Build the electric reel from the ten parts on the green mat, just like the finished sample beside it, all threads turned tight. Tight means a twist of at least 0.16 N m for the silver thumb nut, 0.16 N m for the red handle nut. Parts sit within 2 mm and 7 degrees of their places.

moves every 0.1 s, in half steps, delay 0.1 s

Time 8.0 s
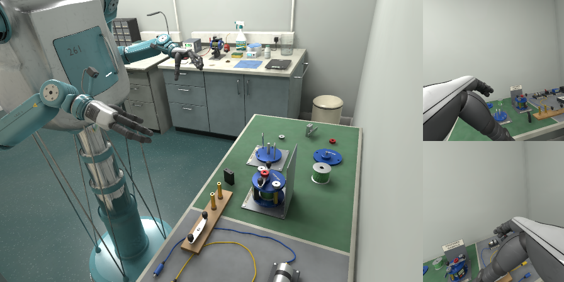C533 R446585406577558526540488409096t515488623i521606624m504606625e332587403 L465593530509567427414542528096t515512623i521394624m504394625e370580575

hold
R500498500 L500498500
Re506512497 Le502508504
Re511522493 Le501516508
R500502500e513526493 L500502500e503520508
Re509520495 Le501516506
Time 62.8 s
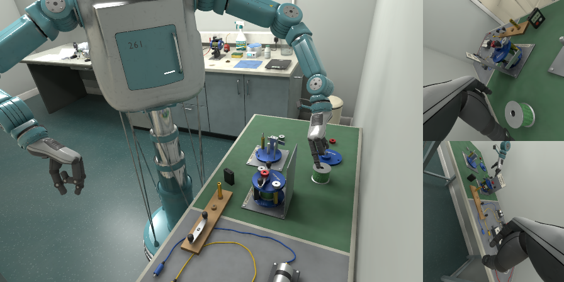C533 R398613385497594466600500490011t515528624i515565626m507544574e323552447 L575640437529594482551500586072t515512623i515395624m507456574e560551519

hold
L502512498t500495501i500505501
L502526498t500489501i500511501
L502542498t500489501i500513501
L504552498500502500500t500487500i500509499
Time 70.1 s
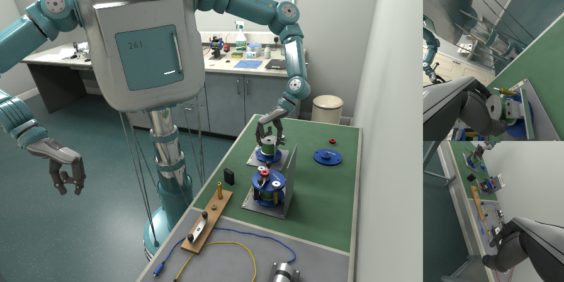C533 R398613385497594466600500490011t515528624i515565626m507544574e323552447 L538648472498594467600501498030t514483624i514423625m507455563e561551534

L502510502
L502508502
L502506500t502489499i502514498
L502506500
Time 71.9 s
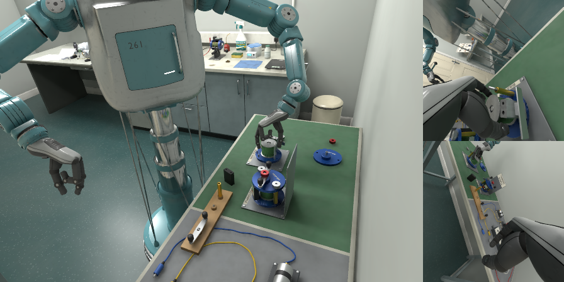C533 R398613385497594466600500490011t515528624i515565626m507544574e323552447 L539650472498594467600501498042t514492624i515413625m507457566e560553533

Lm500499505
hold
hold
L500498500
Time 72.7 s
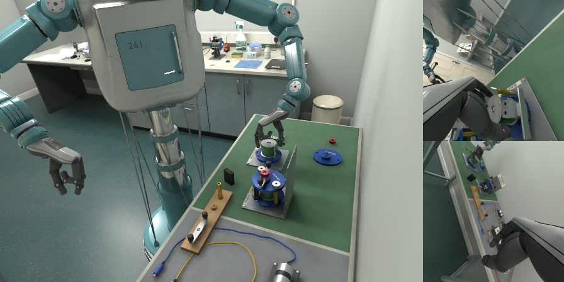C533 R398613385497594466600500490011t515528624i515565626m507544574e323552447 L539649472498594467600501498045t515494624i515412625m507456574e560552533

L500470500e510476503
L500476500
L500484500
hold
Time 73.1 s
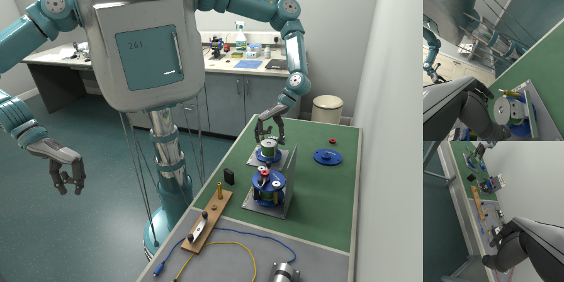C533 R398613385497594466600500490011t515528624i515565626m507544574e323552447 L539643472498594467600501498045t515494624i515412625m507456574e562548535

hold
hold
L500486500502504500500t500505500i500495500
L496470498502508500500t500511500i500489500
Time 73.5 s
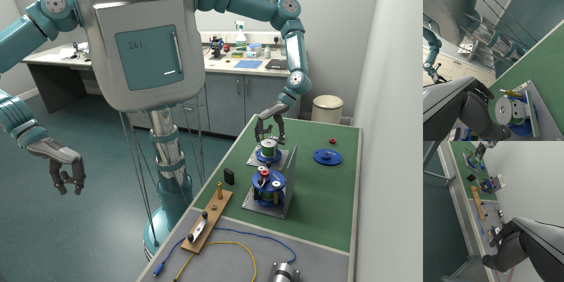C533 R398613385497594466600500490011t515528624i515565626m507544574e323552447 L539642472498594467600501497046t515495624i515412625m507456574e562547535

L484458484500518500500
L467456472500528500500
L450464458502534500500
L441478451502536498500
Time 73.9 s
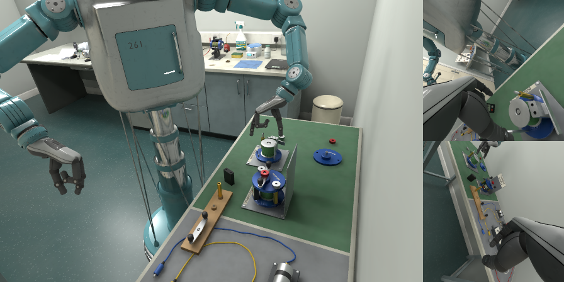C533 R398613385497594466600500490011t515528624i515565626m507544574e323552447 L534634468493595468598501482062t515505624i515401625m507456574e563545533

L436490446502536498500
L436496446500536500500
L436500446500536500500e473524416
L434504446502536500500e466522412
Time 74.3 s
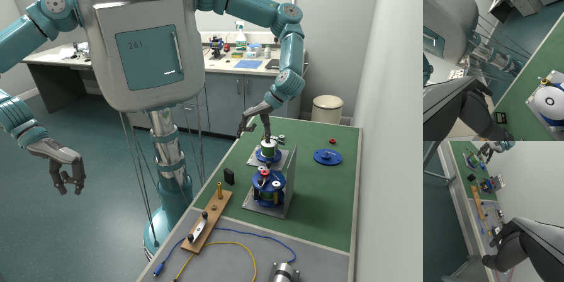C533 R398613385497594466600500490011t515528624i515565626m507544574e323552447 L520632457486595472590501456062t515505624i515401625m507456574e560551519

L436508446502536498500e458524409
L435512448500536498500e452524412
L441516451500534498500
L448520458500532500500
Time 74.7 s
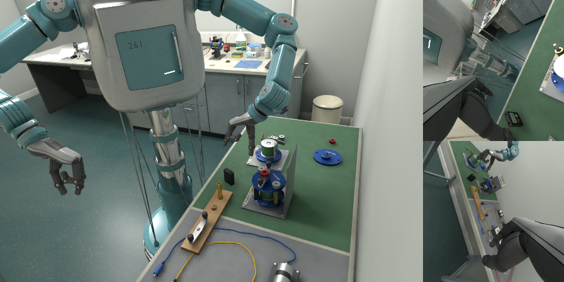C533 R398613385497594466600500490011t515528624i515565626m507544574e323552447 L506634446480595478575500434062t515505624i515401625m507456574e551556500

L465522472500524500500
L480520484500514500500
L493516493498508500500
hold
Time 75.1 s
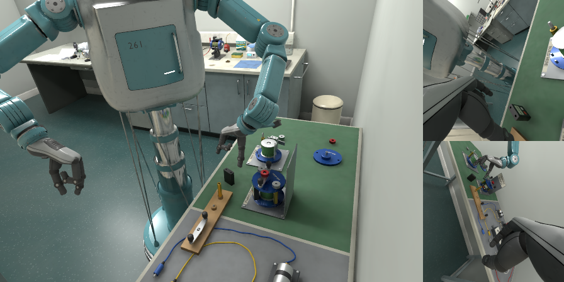C533 R398613385497594466600500490011t515528624i515565626m507544574e323552447 L499638441476595482564501423062t515505624i515401625m507456574e541560488

L500504500
hold
hold
hold
L500512502t500493500i500506500
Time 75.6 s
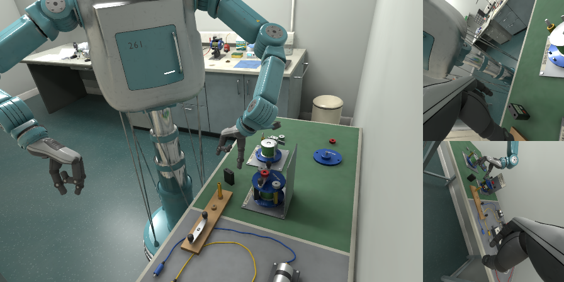C533 R398613385497594466600500490011t515528624i515565626m507544574e323552447 L499639441476595481563500423062t515505624i515401625m507456574e540560488

L498526502t500488500i500512500
L496540504t500487500i500512500
L498550502500498498500t500488500i500511500
L498548502t500487500i500512500
